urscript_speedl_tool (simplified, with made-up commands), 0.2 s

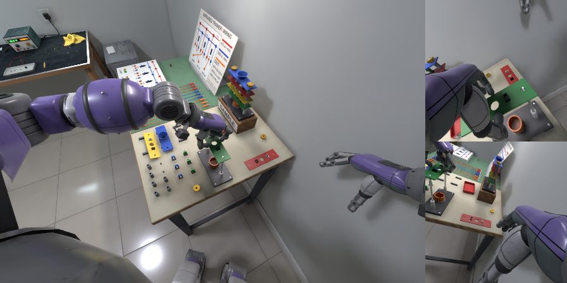R 322 405 154, -17 98 -3, -16 0 99, 96, tips 15 -12 123, 21 106 124, 4 106 125, -13 107 122. L 7 448 306, 5 99 -10, -91 0 -42, 25, tips 16 -20 107, 17 -73 108, 6 -45 63, -10 -43 56. Base. Camera 606, 0 82 58, 100 0 0

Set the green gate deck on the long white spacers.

right: speedl(in_tool([0.000, 0.000, 0.000, 0.00, 0.00, 0.00]), a=5)
right: rq_move(0)
right: set_thumb([0.000, 0.000, 0.000])
right: set_index([0.000, 0.000, 0.000])
right: set_middle([0.000, 0.000, 0.000])
right: set_ring([0.000, 0.000, 0.000])
left: speedl(in_tool([0.000, 0.000, 0.000, 0.00, 0.00, 0.00]), a=5)
left: rq_move(231)
left: set_thumb([0.000, 0.000, 0.000])
left: set_index([0.000, 0.000, 0.000])
left: set_middle([0.000, 0.000, 0.000])
left: set_ring([0.000, 0.000, 0.000])
set_base([0.000, 0.000, 0.00])
